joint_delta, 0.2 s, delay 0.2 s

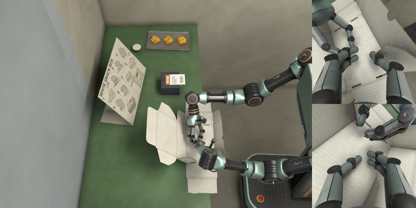R joints 40 -7 54 41 -99 -38, 575 -4 803, -16 70 -69, 70 58 42, 12, tips 0 -14 144, 12 15 146, -12 15 147. L joints 26 -6 86 37 -109 -14, 532 48 831, -4 -64 -77, -88 39 -28, 25, tips 0 22 146, 12 -21 147, -12 -21 147. Torso joints 641. Base. Camera 653 797 2368, 9 -55 -83, -100 -7 -6

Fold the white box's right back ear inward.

R492507522501492528525t500476506i500500500m500500500 L551486436469516560501t500501500i500501500m500500500 T499 B500500500
